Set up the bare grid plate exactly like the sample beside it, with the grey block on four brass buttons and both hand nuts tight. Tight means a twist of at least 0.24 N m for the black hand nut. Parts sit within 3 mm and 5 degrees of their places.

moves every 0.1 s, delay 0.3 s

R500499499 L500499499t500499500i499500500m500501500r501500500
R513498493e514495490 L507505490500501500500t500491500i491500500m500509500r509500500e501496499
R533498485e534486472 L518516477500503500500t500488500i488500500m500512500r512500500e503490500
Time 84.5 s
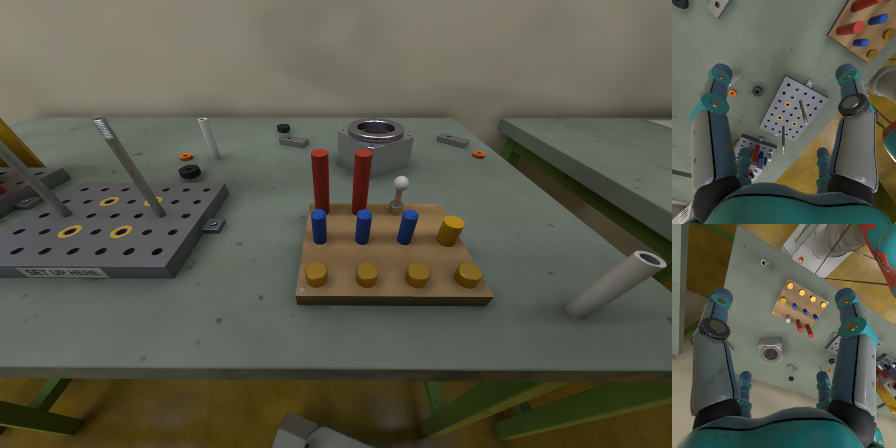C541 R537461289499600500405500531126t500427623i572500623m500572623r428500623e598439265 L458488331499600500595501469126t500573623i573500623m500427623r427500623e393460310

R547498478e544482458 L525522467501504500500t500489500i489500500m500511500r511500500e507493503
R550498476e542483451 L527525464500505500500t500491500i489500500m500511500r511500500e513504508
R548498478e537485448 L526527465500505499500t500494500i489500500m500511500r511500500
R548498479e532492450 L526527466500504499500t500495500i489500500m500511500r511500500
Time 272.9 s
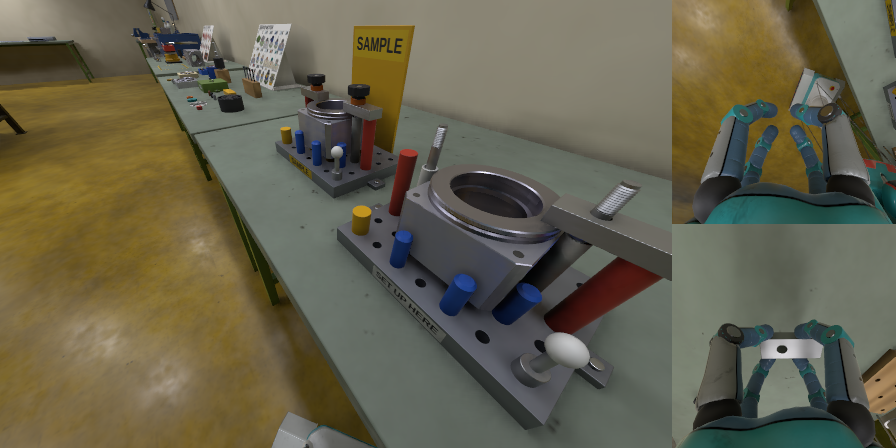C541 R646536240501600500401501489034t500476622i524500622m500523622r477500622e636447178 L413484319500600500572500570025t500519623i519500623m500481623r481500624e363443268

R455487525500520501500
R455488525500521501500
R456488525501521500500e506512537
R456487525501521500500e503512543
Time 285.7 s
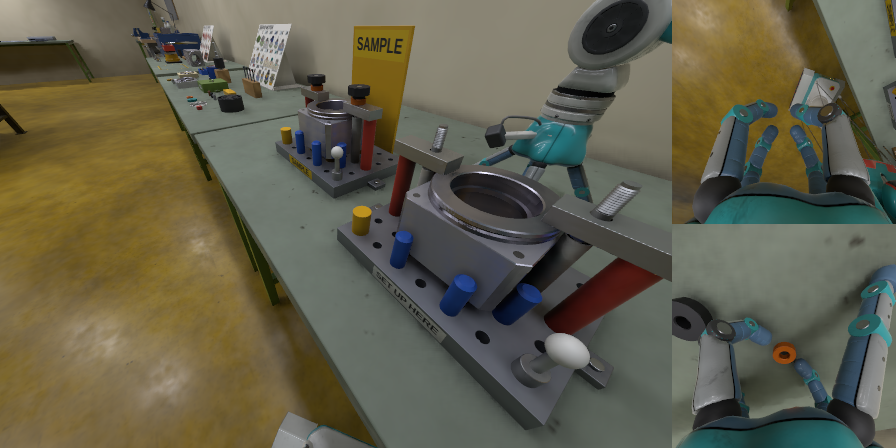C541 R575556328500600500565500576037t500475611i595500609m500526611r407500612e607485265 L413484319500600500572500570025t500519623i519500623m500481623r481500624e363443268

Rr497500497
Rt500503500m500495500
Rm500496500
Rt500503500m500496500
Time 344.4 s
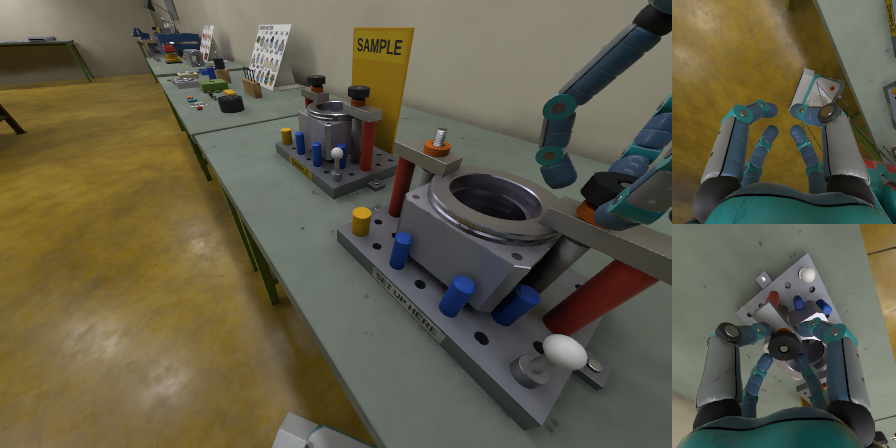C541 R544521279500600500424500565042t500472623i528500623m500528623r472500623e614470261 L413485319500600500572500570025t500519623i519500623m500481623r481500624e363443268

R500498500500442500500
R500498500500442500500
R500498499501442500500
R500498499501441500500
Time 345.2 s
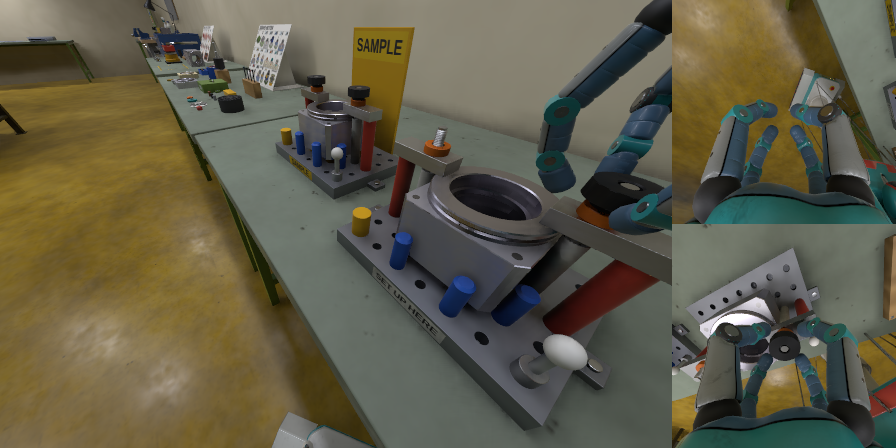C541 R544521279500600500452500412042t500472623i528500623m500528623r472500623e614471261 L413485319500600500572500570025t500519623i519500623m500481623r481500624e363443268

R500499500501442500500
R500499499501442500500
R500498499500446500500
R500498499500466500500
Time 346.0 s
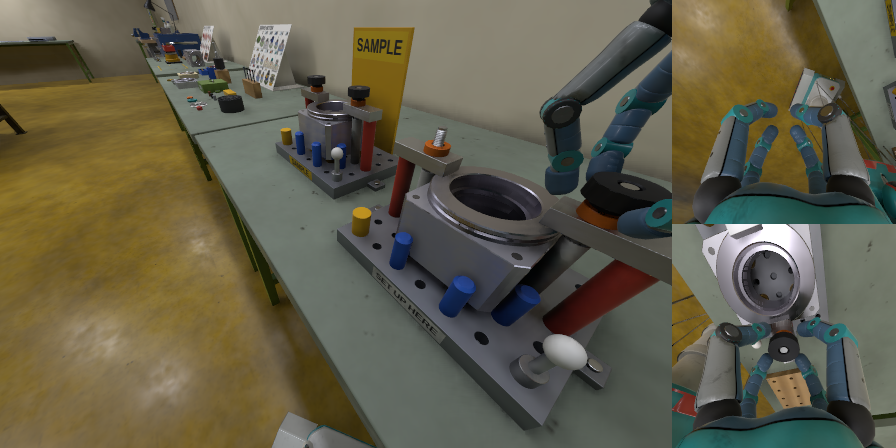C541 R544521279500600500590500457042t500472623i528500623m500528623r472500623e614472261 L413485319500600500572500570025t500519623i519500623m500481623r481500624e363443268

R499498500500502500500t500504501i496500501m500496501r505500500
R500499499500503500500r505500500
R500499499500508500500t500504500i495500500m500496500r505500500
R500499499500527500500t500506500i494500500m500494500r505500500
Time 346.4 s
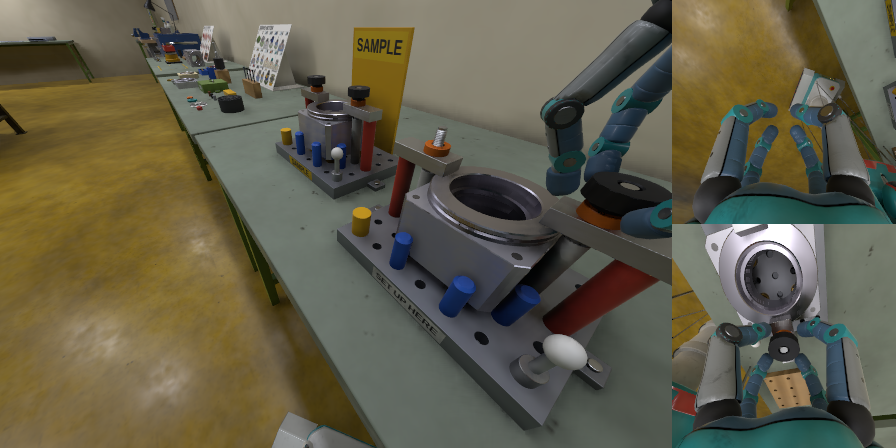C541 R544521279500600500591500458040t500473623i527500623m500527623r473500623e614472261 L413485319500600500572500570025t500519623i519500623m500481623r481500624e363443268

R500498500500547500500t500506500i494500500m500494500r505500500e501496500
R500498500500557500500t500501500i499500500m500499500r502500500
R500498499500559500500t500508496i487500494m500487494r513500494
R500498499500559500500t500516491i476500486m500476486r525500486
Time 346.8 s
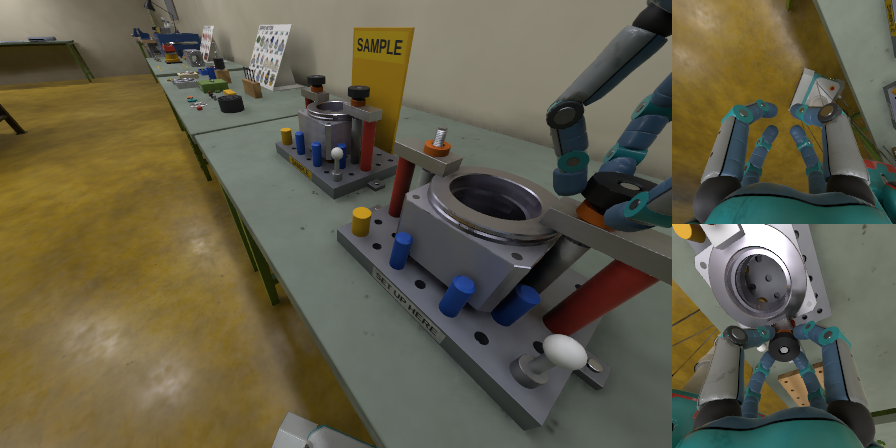C541 R544521279500600500574500433031t500478624i523500624m500523624r478500624e614472261 L413484319500600500572500570025t500519623i519500623m500481623r481500624e363443268

R500498500500559500500t500522486i469500479m500469479r532500479
R499498500500558500500t500521487i470500481m500470481
R499497500500558500500r530500481
R499497499500559500500t500520489
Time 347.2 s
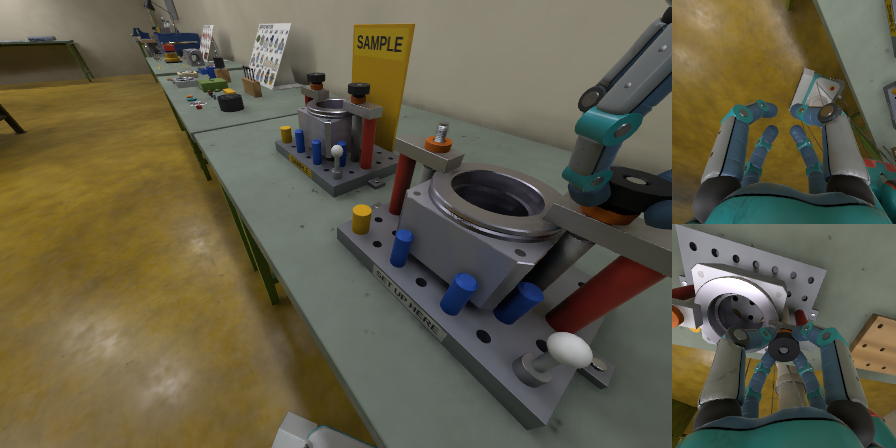C541 R544520279500600500495500400027t500480623i520500623m500521623r480500623e614470261 L413484319500600500572500570025t500519623i519500623m500481623r481500624e363443268

R499497500500559500500
R499497500500558500500
R499497500500559500500
R499497500500559500500e500495500
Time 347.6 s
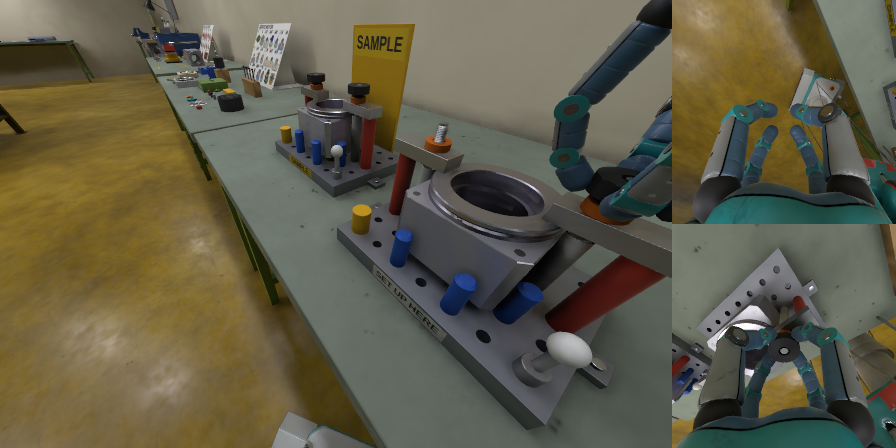C541 R544520279500600500419500441026t500481622i520500622m500520622r480500623e614470261 L413484319500600500572500570025t500519623i519500623m500481623r481500624e363443268

R499497500500559500500
R499497500500559500500
R499497500500558500500
R499497500500558500500
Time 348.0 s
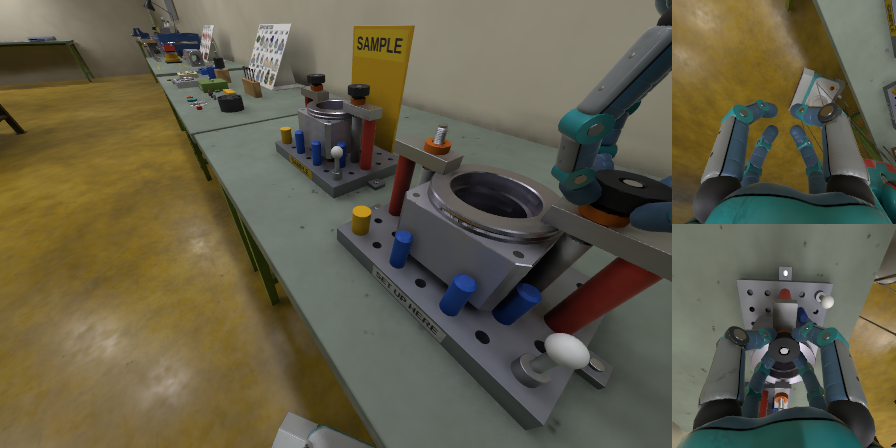C541 R544521279500600500403500525026t500480622i520500622m500520622r480500623e614470261 L413484319500600500572500570025t500519623i519500623m500481623r481500624e363444268

R500497500500559500500
R500497500500559500500
R500497500500559500500
R500497500501559500500e500496500
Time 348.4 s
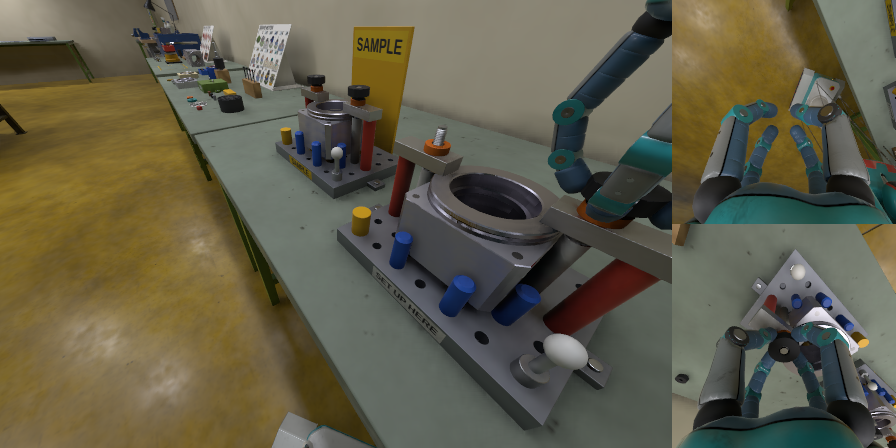C541 R544521279500600500458501591026t500480622i520500622m500520622r480500623e613470262 L413484319500600500572500570025t500519623i519500623m500481623r481500624e363443268

R500497500501559500500
R500497500500559500500
R500497500500559500500
R500497500500559500500
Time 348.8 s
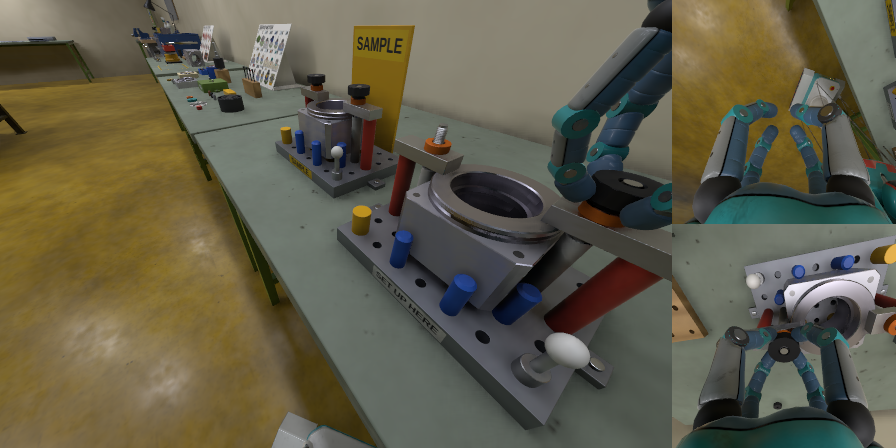C541 R544520279500600500545500589026t500480622i520500622m500520622r480500623e614469262 L413484319500600500572500570025t500519623i519500623m500481623r481500624e363443268

R500497500500555500500
R500497500500536500500
hold
hold
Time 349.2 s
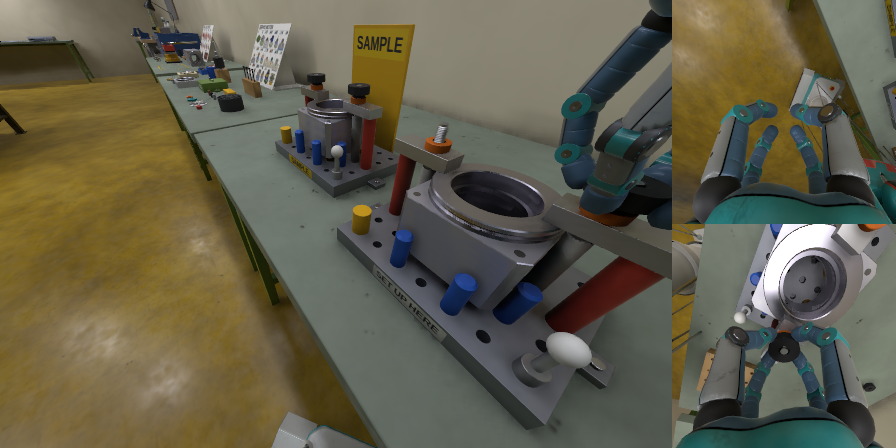C541 R544520279500600500597500524026t500480622i520500622m500520622r480500623e614469262 L413484319500600500572500570025t500519623i519500623m500481623r481500624e363443268

hold
Rt500511495i484500492m500484492r517500492
R500496500t500501500i499500500m500499500r501500500
R500495500t500498500i501500500m500501500r499500500
Rt500498500i503500500m500503500r498500500
R500495499t500497499i503500499m500503499r497500499
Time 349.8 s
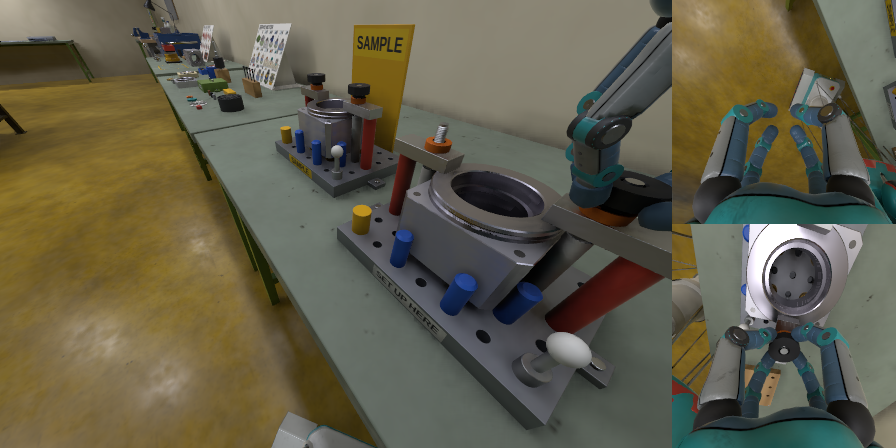C541 R544520279500600499600500504027t500480622i520500622m500520622r480500623e614469262 L413484319500600500572500570025t500519623i519500623m500481623r481500624e363443268

R500491499t500493500i508500500m500508500r493500500
R501478499t500491500i509500500m500508500r491500499e500483499
R504467501500498500500t500493500r493500500
R516476506500487500500
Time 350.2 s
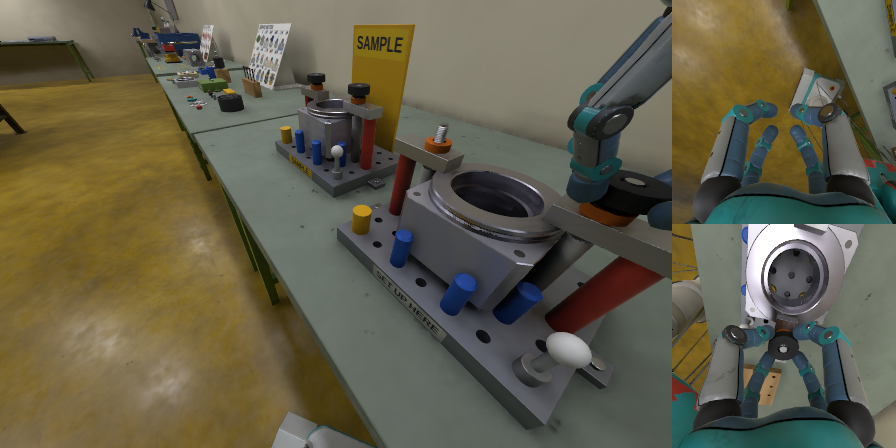C541 R544519279500600500600500503033t500477623i523500623m500523623r476500623e614468261 L413484319500600500572500570025t500519623i519500623m500481623r481500624e363443268

R529494511500475500500t500499500
R538507514500468500500
R542513515500465500500
R542514516500464500500
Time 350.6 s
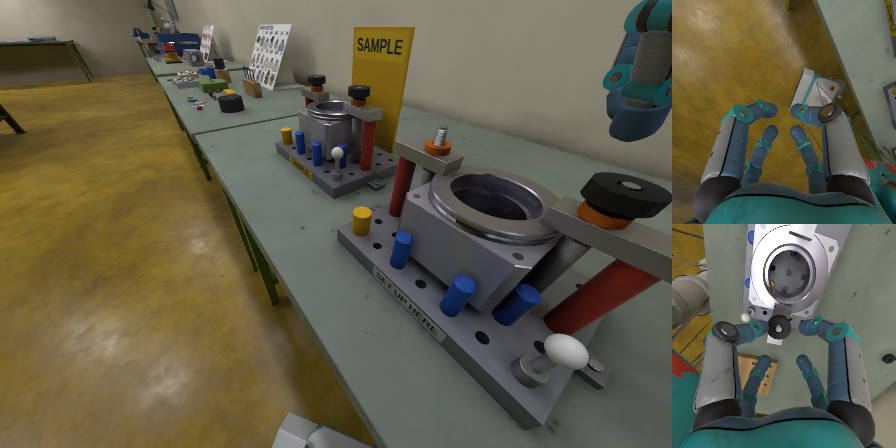C541 R547510280500600500599500511049t500468623i531500623m500531623r469500623e616462259 L413484319500600500572500570025t500519623i519500623m500481623r481500624e363443268

R542514516500463500500
R542514516500463499500
R542514516501463499500
R542515516501463500500
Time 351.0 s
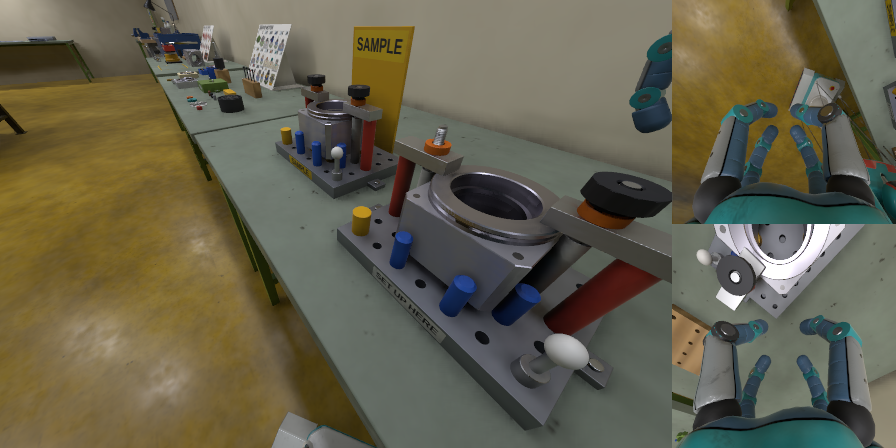C541 R565515287499600500581501558049t500468623i532500623m500531623r468500623e626466249 L413484319500600500572500570025t500519623i519500623m500481623r481500624e363443268

R542515515500464500500
R541514516500464500500
R541514516500463500500
R542515516500463499500
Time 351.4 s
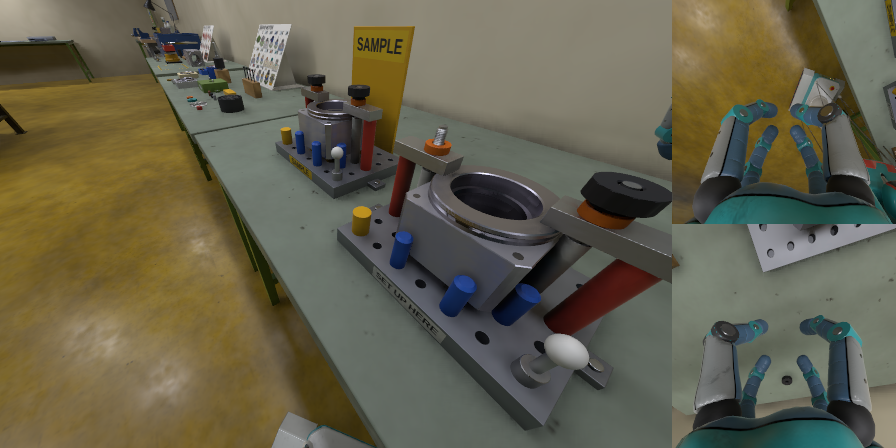C541 R581521294500600500544500590049t500468623i532500623m500531623r468500623e632470241 L413484319500600500572500570025t500519623i519500623m500481623r481500624e363443268

R542514516501464499500
R541514516500464500500
R542514516500463500500
R542515516500463500500
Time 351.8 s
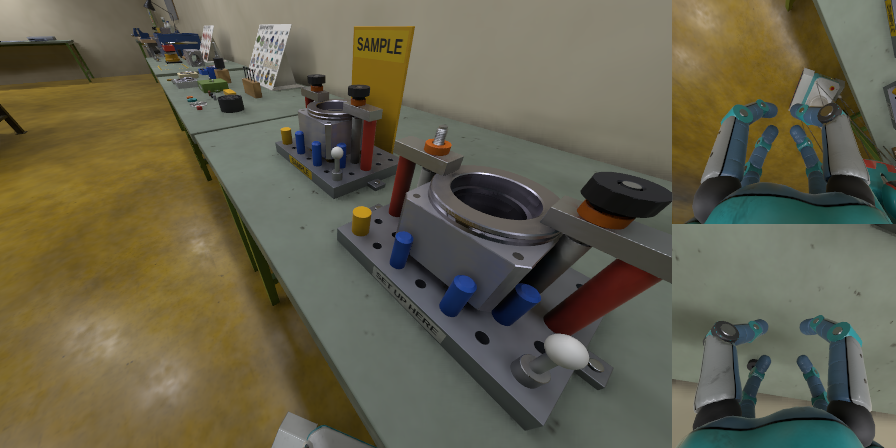C541 R602529302500600500484500599049t500468623i532500623m500531623r468500623e634473237 L413484319500600500572500570025t500519623i519500623m500481623r481500624e363443268

R541515515500464500500
R538517515501466499500
R533518513501470499500
R520512507500482500500
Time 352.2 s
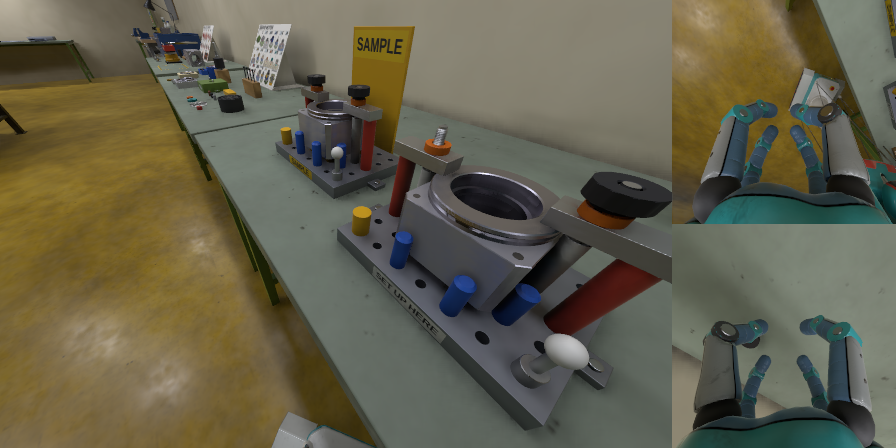C541 R621537309499600499435500576049t500468623i532500623m500531623r468500623e633476238 L413484319500600500572500570025t500519623i519500623m500481623r481500624e363443268

R506505502
R500500500501499499500
hold
hold
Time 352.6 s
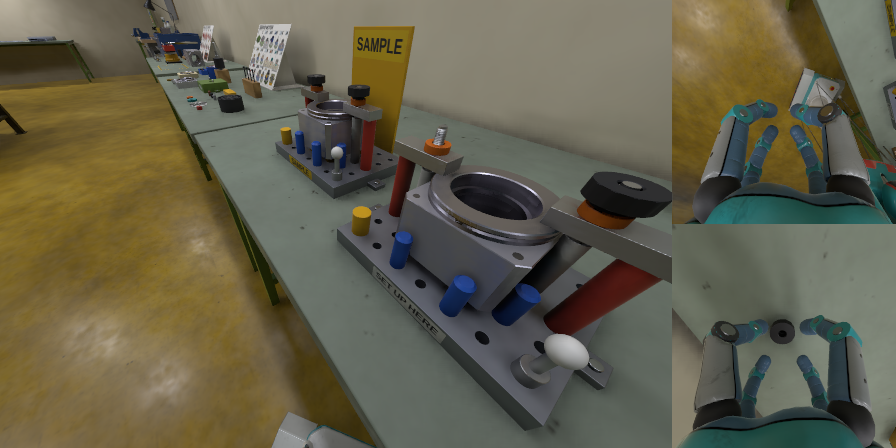C541 R635544314499600499410500544049t500468623i532500623m500531623r468500623e629481243 L413484319500600500572500570025t500519623i519500623m500481623r481500624e363443268

hold
R499509499
R498518500e497507503
R499517500
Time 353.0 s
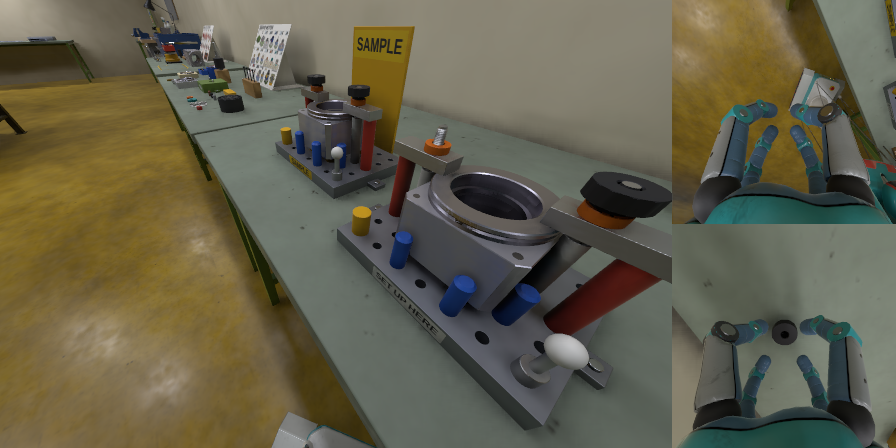C541 R635545315500600500410500543049t500468623i532500623m500531623r468500623e629481243 L413484319500600500572500570025t500519623i519500623m500481623r481500624e363443268

R500510500
hold
R500500499
hold
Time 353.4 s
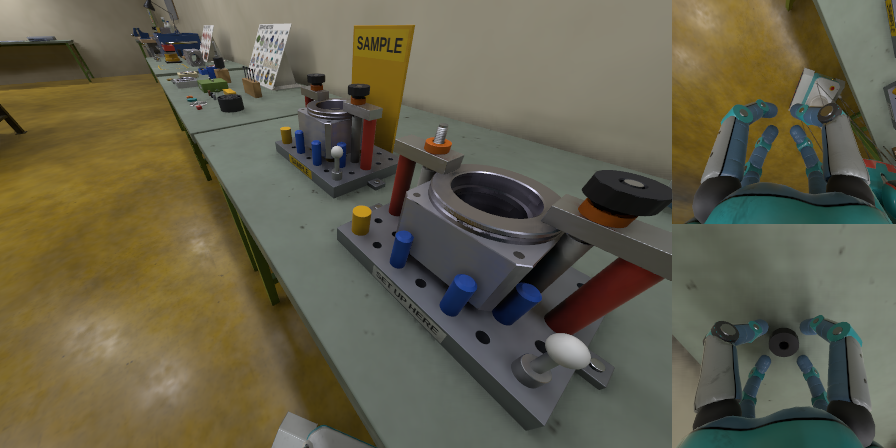C541 R635551315500600500410500543049t500468623i532500623m500531623r468500623e628483244 L413484319500600500572500570025t500519623i519500623m500481623r481500624e363443268

hold
Rt500504500i497500500m500497500r504500500
Rt500505500i496500500m500496500r505500500
hold
Rt500505500i496500500m500496500r505500500
Rt500505500i496500500m500496500r505500500
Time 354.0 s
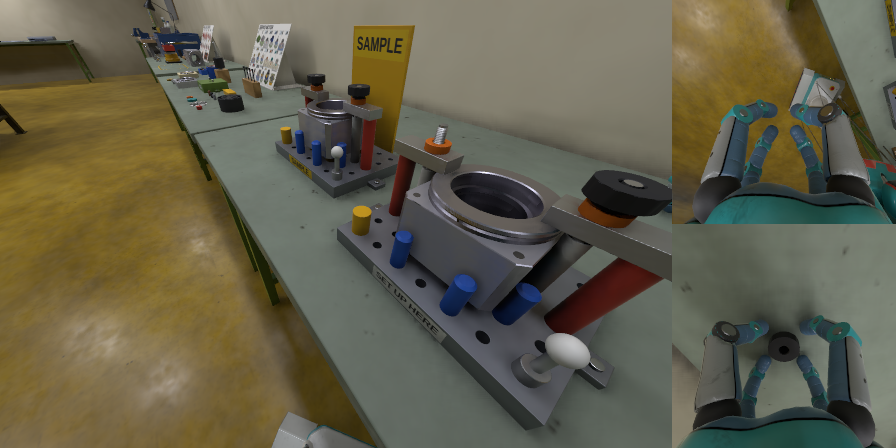C541 R635552315500600500410500543047t500470623i531500623m500530623r470500623e628484244 L413484319500600500572500570025t500519623i519500623m500481623r481500624e363443268

Ri496500500m500496500
Rt500505500i496500500m500496500r505500500
Rt500505500i496500500m500496500r505500500
Ri496500500m500496500r505500500
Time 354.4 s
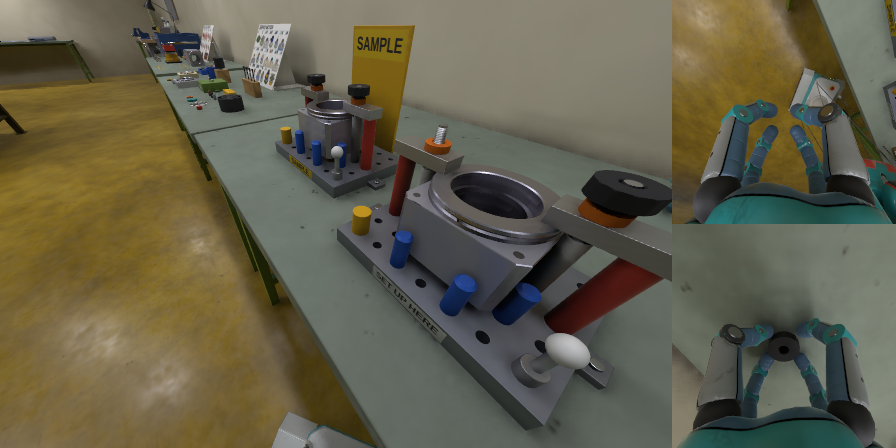C541 R635552315500600500410500543038t500475623i527500623m500526623r474500623e628484244 L413484319500600500572500570025t500519623i519500623m500481623r481500624e363443268

Rt500499500i496500500m500501500r501500500
Rt500505498i495500498m500494498r507500497
Rt500514494i483500492m500482492r519500491
Rt500522489i473500484m500471484r529500483
Rt500522487i471500482m500469481r531500480
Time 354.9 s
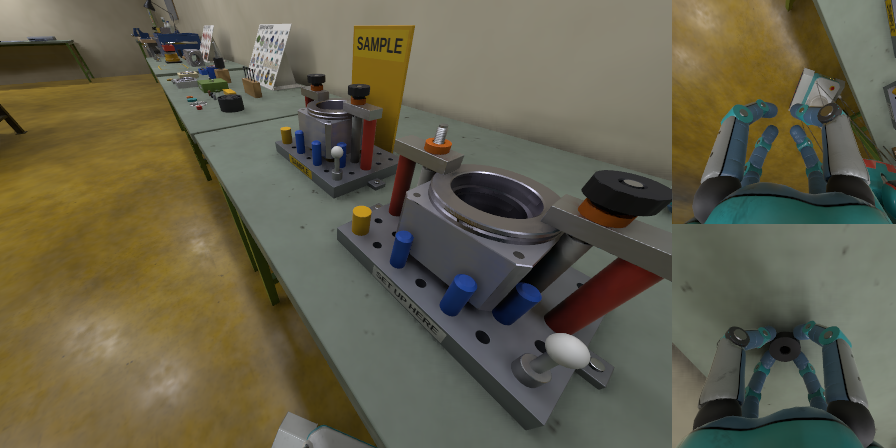C541 R635552315500600500410500543032t500478624i523500623m500524623r478500624e628484244 L413484319500600500572500570025t500519623i519500623m500481623r481500624e363443268

Rm500470482r530500481
hold
hold
R498484500
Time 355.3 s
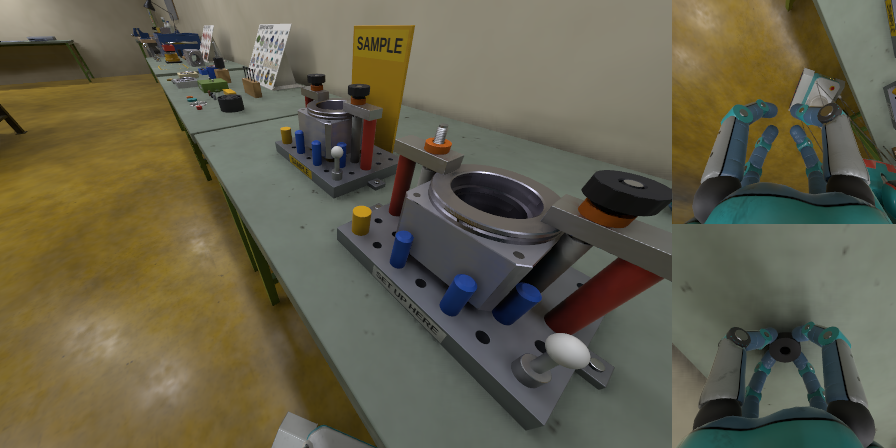C541 R635552315500600500410500543027t500481623i521500622m500522622r480500623e628484244 L413484319500600500572500570025t500519623i519500623m500481623r481500624e363443268

R494471499500497500500
R479470497500484500500
R463476494500471500500
R455479494500465500500
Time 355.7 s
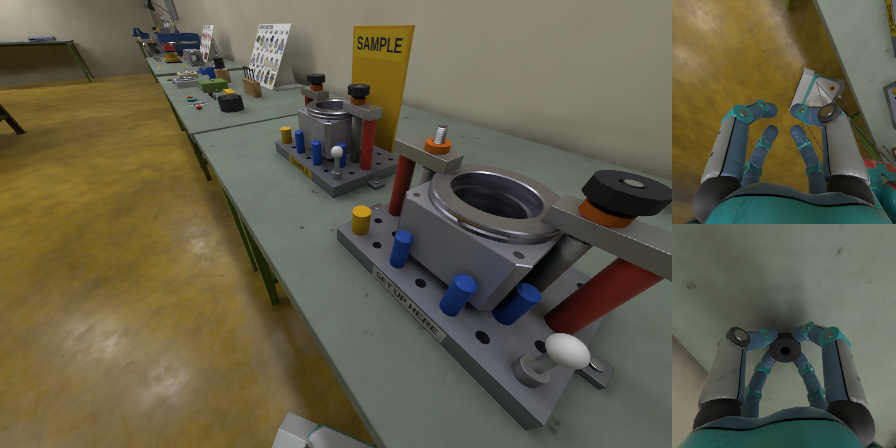C541 R634548315500600500410500543027t500481622i521500622m500522622r480500623e628483244 L413484319500600500572500570025t500519623i519500623m500481623r481500624e363443268

R452481494500463501500e500490502
R452482494500463501500e498490505
R452482494500463500500
R452483493499463500500
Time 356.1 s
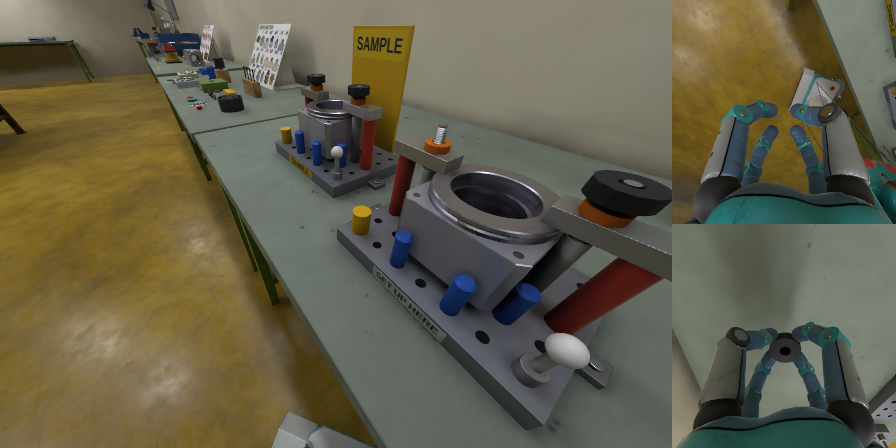C541 R618539313501600500400501500026t500481622i521500622m500522622r480500623e630478242 L413484319500600500572500570025t500519623i519500623m500481623r481500624e363443268

R452482494499463500500
R451482494500463501500
R452482494500464501500
R452482494500464500500
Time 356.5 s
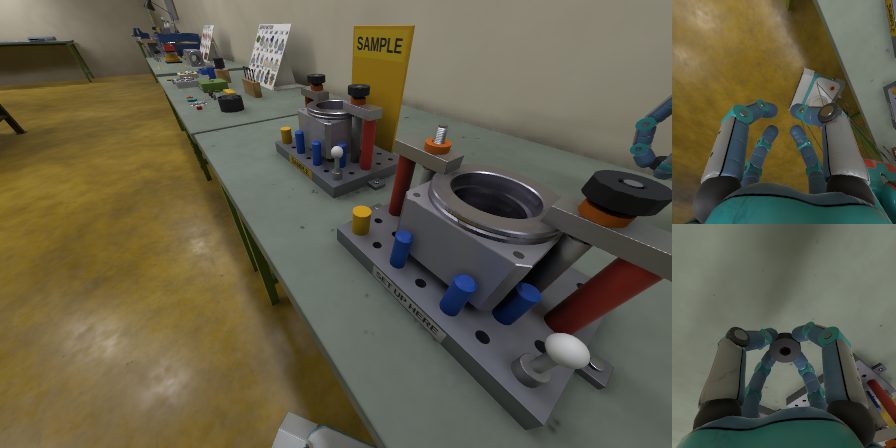C541 R597532310501600500416500446026t500481622i521500622m500522622r480500623e629474245 L413484319500600500572500570025t500519623i519500623m500481623r481500624e363443268

R452482494500463500500
R452482494500463501500e479491522
R452482494500464501500
R452482494500464500500
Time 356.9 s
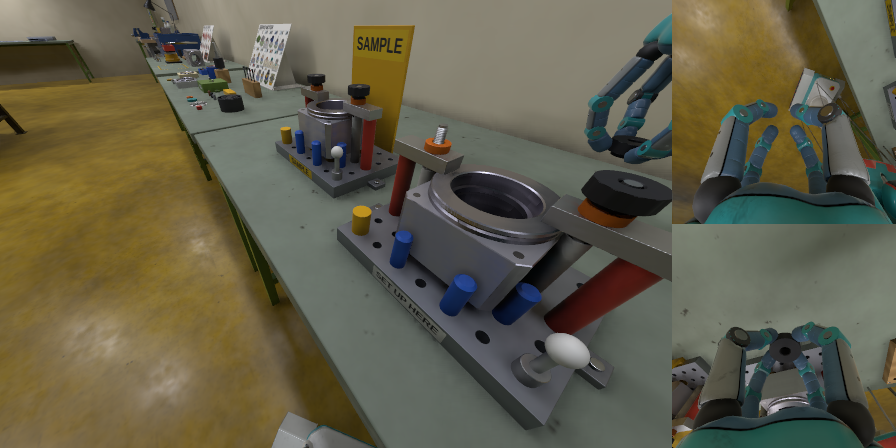C541 R575524308500600500458500409026t500481622i521500622m500522622r480500623e623472252 L413484319500600500572500570025t500519623i519500623m500481623r481500624e363443268

R452483494500463500500
R452482494500463500500
R452482494500463500500
R452482494500464500500
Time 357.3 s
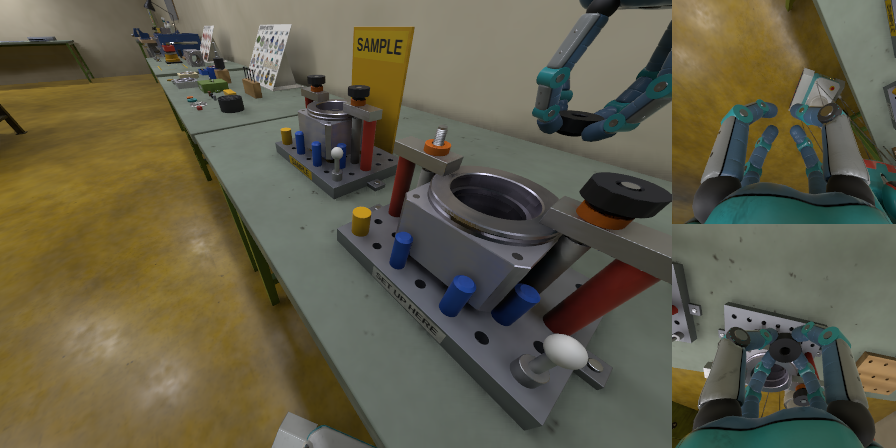C541 R554518306500600500513500401026t500481622i521500622m500522622r480500623e613469262 L413484319500600500572500570025t500519623i519500623m500481623r481500624e363443268

R455484494500466501500
R468491495500475501500
R483498497500486500500
R493502499500494500500
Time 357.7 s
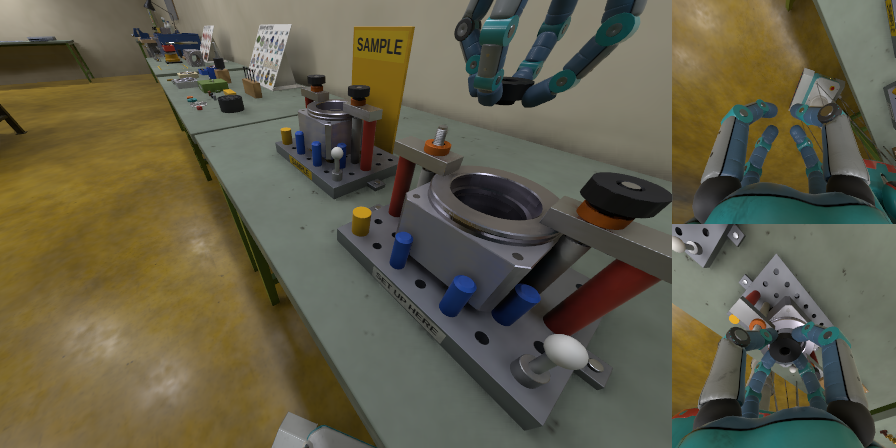C541 R533511303500600500564500423026t500481622i521500622m500522622r480500623e599466271 L413484319500600500572500570025t500519623i519500623m500481623r481500624e363443268

R498503500
hold
R500500499
hold
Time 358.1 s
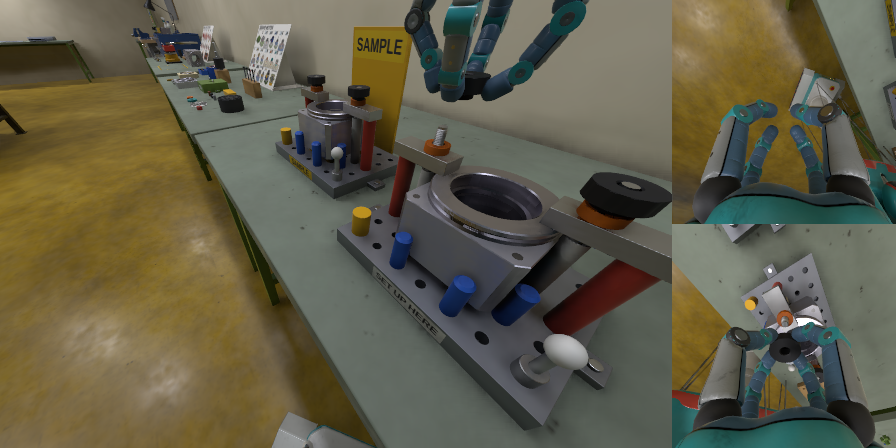C541 R525511302500600500578500437026t500481622i521500622m500522622r480500623e591465274 L413484319500600500572500570025t500519623i519500623m500481623r481500624e363443268

Rt500520488i473501484r530501481
hold
hold
R500503504
R499507509
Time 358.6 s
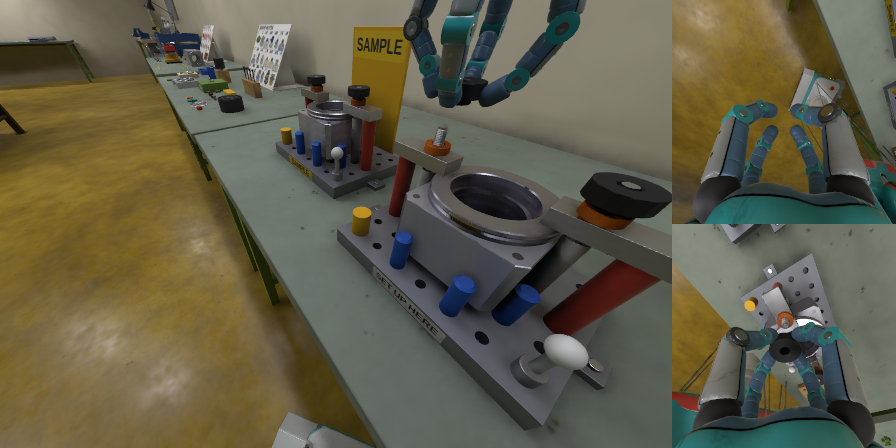C541 R525511302500600500578500437026t500481622i521500622m500522622r480500623e591466274 L413484319500600500572500570025t500519623i519500623m500481623r481500624e363443268

R499508507
R499507503
R500504501
R500501500
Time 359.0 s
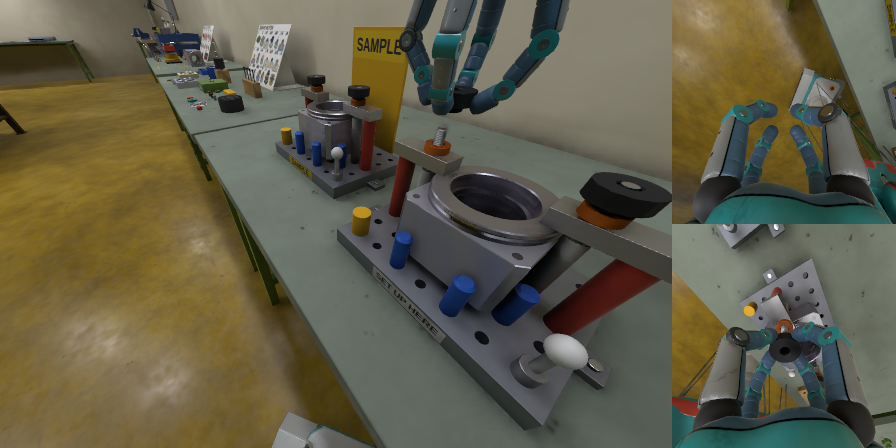C541 R525514305500600500578500437026t500481622i521500622m500522622r480500623e591467274 L413484319500600500572500570025t500519623i519500623m500481623r481500624e363443268

R500500499
R500500498
R500500498
hold
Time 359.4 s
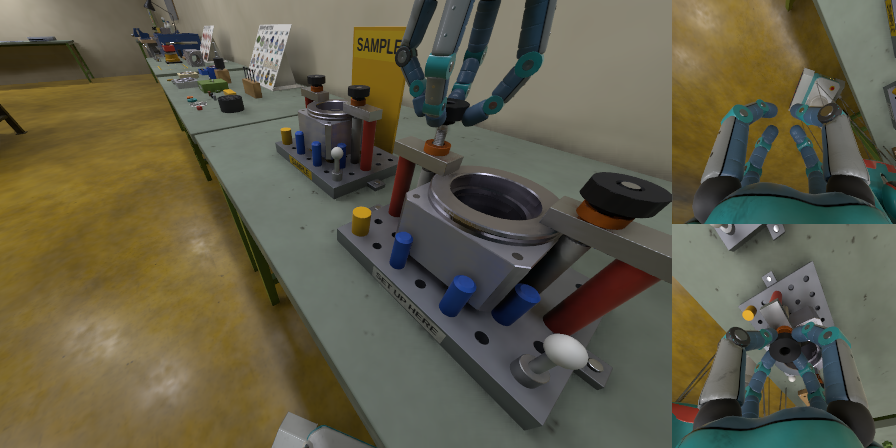C541 R525516306500600500578500437026t500481622i521500622m500522622r480500623e590469275 L413484319500600500572500570025t500519623i519500623m500481623r481500624e363443268

R499499499
R500500499
R500500500
R500500500
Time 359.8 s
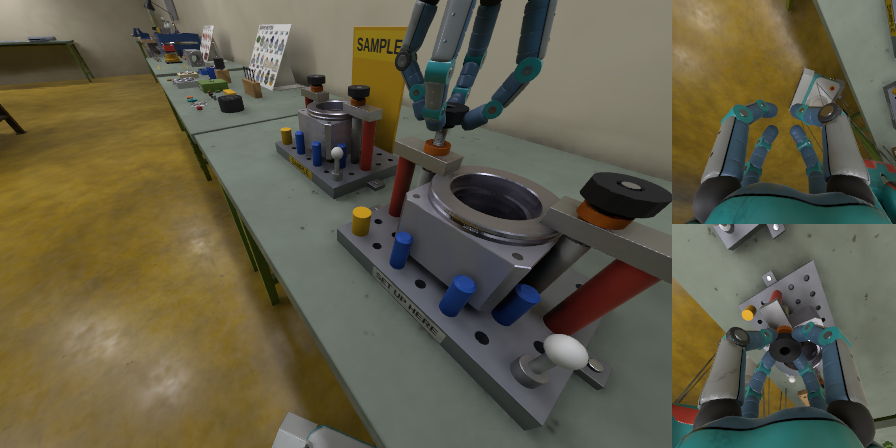C541 R525517305500600500578500437026t500481622i521500622m500522622r480500623e591469274 L413484319500600500572500570025t500519623i519500623m500481623r481500624e363443268

hold
hold
R500503500
R500505500
R500505500
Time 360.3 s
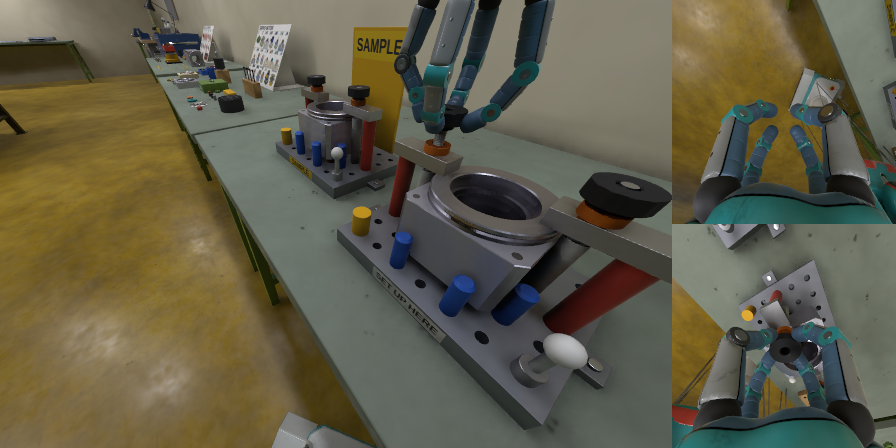C541 R525517305500600500578500437026t500482622i521500622m500522622r480500622e590469275 L413484319500600500572500570025t500519623i519500623m500481623r481500624e363443268

hold
hold
Ri473501485m499470482r530501481
R500497501501504500500i473501484m499470481r530501481
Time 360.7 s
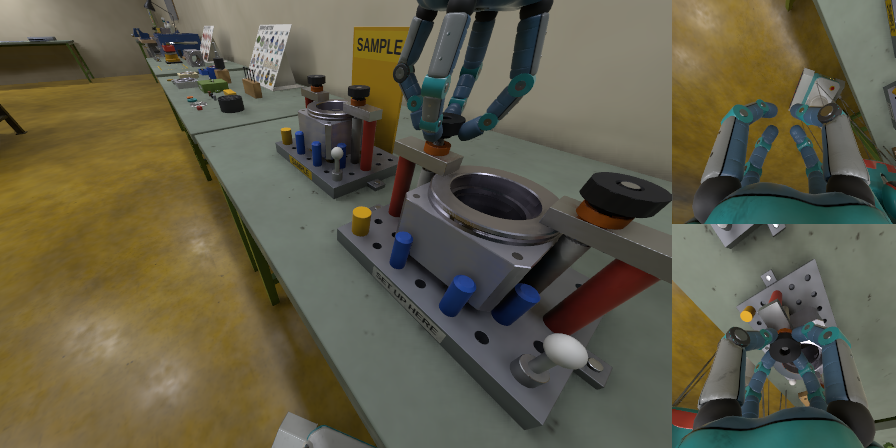C541 R525519305500600499578500437026t500482622i521500622m500522622r480500622e591471274 L413484319500600500572500570025t500519623i519500623m500481623r481500624e363443268

R500497501501525500500i473501484m499470481r530501481e501495500
R500497501500547500500i473501484m499470481r530501481
R500497500500557500500i473501484m499470481r530501481
R500497500500559500500i473501484m499470481r530501481
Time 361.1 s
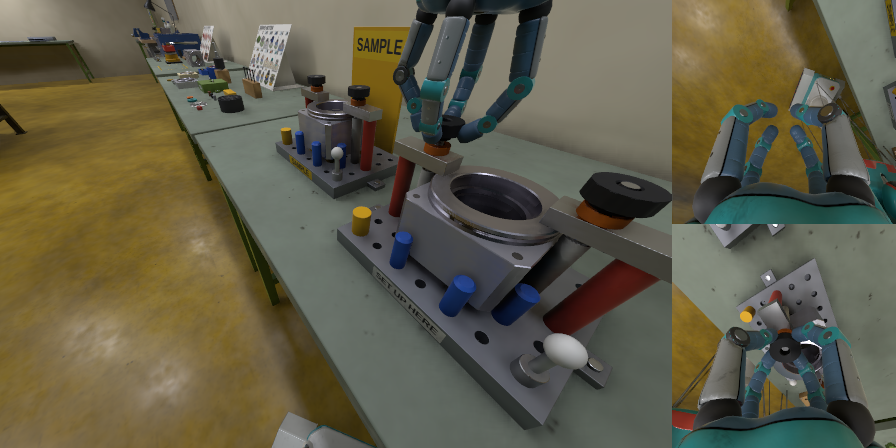C541 R525519305500600500576500435026t500482622i521500622m500522622r480500622e591471274 L413484319500600500572500570025t500519623i519500623m500481623r481500624e363443268

R500497500500559500500i473501484m499470481r530501481
R500498499500559500500i473501484m499470481r530501481
R500498499500558500500i473501484m499470481r530501481e500497500
R499497499500558500500i473502484m499470481r529501481
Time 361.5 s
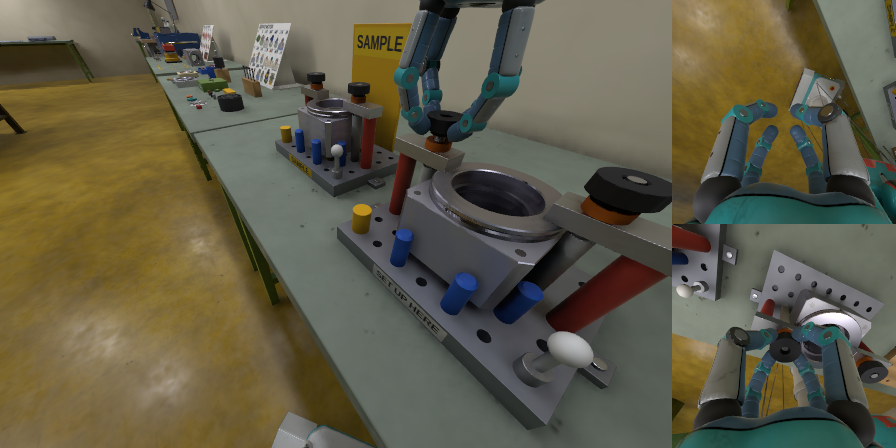C541 R525518305500600500508500400026t500482622i521500622m500522622r480500622e591469274 L413483319500600500572500570025t500519623i519500623m500481623r481500624e363443268

R499497499500559499500i473502485r529501481
R499498499500559500500i473502484m499470481r529501481
R498497499500558500500i473502484m499470481r529501481
R498497499500558500500i472502484r529501481
